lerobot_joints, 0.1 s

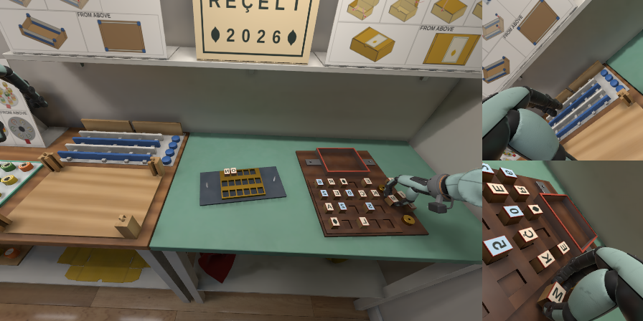R joints 20 107 -40 100 112 -22 1, 476 -519 35, 0 0 -100, 99 11 0, 19, tips 13 24 104, 20 55 105, 5 55 105. L joints 104 94 -61 112 119 -97 75, 523 302 328, 0 1 -100, -100 0 0, 81, tips 13 10 103, 18 -89 104, 3 -90 105. Torso joints 187. Base. Camera 207 -13 509, 70 -11 -70, -13 -99 3
{"right_j1.pos": 20.0, "right_j2.pos": 107.0, "right_j3.pos": -40.2, "right_j4.pos": 99.7, "right_j5.pos": 112.1, "right_j6.pos": -21.5, "right_j7.pos": 0.9, "right_grip.pos": 24, "right_thumb_x.pos": 12.8, "right_thumb_y.pos": 23.6, "right_thumb_z.pos": 104.4, "right_index_x.pos": 20.3, "right_index_y.pos": 55.3, "right_index_z.pos": 105.3, "right_middle_x.pos": 5.3, "right_middle_y.pos": 55.2, "right_middle_z.pos": 105.0, "left_j1.pos": 104.0, "left_j2.pos": 93.9, "left_j3.pos": -61.3, "left_j4.pos": 112.3, "left_j5.pos": 118.5, "left_j6.pos": -96.7, "left_j7.pos": 75.2, "left_grip.pos": 100, "left_thumb_x.pos": 12.7, "left_thumb_y.pos": 10.3, "left_thumb_z.pos": 103.3, "left_index_x.pos": 17.8, "left_index_y.pos": -89.0, "left_index_z.pos": 104.3, "left_middle_x.pos": 3.4, "left_middle_y.pos": -89.5, "left_middle_z.pos": 105.2, "t1.pos": 187.0, "forward.pos": 0.0, "left.pos": 0.0, "turn_left.pos": 0.0}

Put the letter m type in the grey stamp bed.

{"right_j1.pos": 20.7, "right_j2.pos": 109.8, "right_j3.pos": -39.6, "right_j4.pos": 101.1, "right_j5.pos": 114.2, "right_j6.pos": -22.7, "right_j7.pos": 1.8, "right_grip.pos": 5, "right_thumb_x.pos": 14.5, "right_thumb_y.pos": 39.8, "right_thumb_z.pos": 99.3, "right_index_x.pos": 19.1, "right_index_y.pos": 46.8, "right_index_z.pos": 103.4, "right_middle_x.pos": 4.6, "right_middle_y.pos": 47.2, "right_middle_z.pos": 103.0, "left_j1.pos": 104.0, "left_j2.pos": 93.9, "left_j3.pos": -61.3, "left_j4.pos": 112.3, "left_j5.pos": 118.5, "left_j6.pos": -96.7, "left_j7.pos": 75.2, "left_grip.pos": 100, "left_thumb_x.pos": 12.7, "left_thumb_y.pos": 10.3, "left_thumb_z.pos": 103.3, "left_index_x.pos": 17.8, "left_index_y.pos": -89.0, "left_index_z.pos": 104.3, "left_middle_x.pos": 3.4, "left_middle_y.pos": -89.5, "left_middle_z.pos": 105.3, "t1.pos": 187.1, "forward.pos": 0.0, "left.pos": 0.0, "turn_left.pos": 0.0}
